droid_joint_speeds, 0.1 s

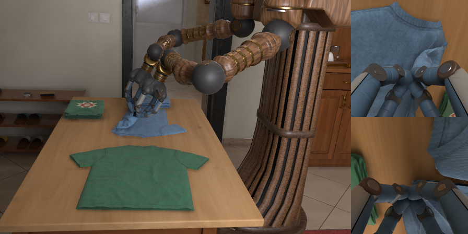R joints 49 76 -101 122 48 -82 -54, 664 -156 54, 42 0 -91, -59 75 -28, 3, tips 0 -13 174, 9 -2 172, 2 10 174, -10 -3 173. L joints 46 76 -101 128 48 -87 -42, 620 112 69, 42 0 -91, 54 80 25, 5, tips 0 14 175, 6 2 171, 1 -11 174, -8 -1 173. Torso joints 249. Base. Camera 661 1616 584, -13 -94 -33, -99 11 5

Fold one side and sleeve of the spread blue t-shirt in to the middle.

[0.02, -0.04, -0.06, 0.06, -0.22, 0.04, 0.08, 1.00, 0.000, 0.000, 0.000, 0.000, 0.000, 0.000, 0.000, 0.000, 0.000, 0.000, 0.000, 0.000, 0.03, -0.01, -0.05, 0.05, -0.08, 0.00, 0.03, 1.00, 0.000, 0.000, 0.000, 0.000, 0.000, 0.000, 0.000, 0.000, 0.000, 0.000, 0.000, 0.000, 0.000, 0.000, 0.000, 0.00]
